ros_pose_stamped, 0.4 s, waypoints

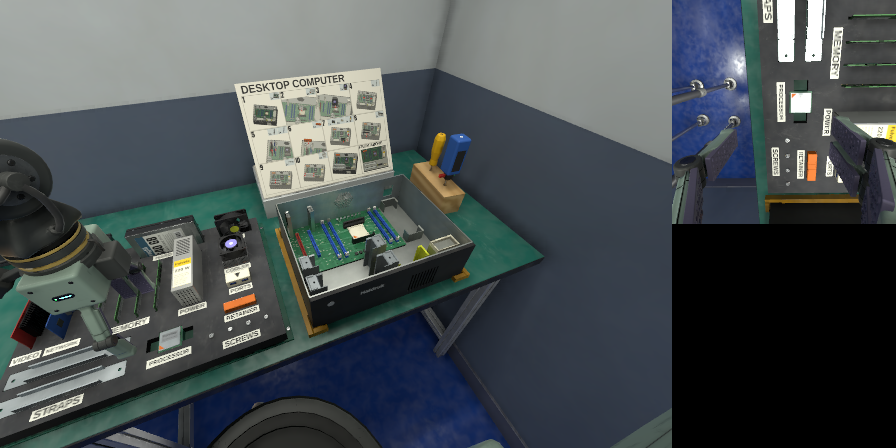R 517 185 142, 0 0 -100, 100 -1 0, 90. Base. Camera 232 -30 513, 67 -26 -69, -36 -93 0
pose: {position: {x: 0.5166, y: 0.1853, z: 0.1418}, orientation: {x: -0.711, y: -0.703, z: 0.001, w: 0.000}}
gripper: {position: 0.0899}
base: {forward: 0.0000, left: 0.0000, turn_left: 0.000}

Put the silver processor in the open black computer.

pose: {position: {x: 0.5255, y: 0.1870, z: 0.1185}, orientation: {x: -0.851, y: -0.525, z: -0.003, w: -0.001}}
gripper: {position: 0.0500}
base: {forward: 0.0000, left: 0.0001, turn_left: 0.000}
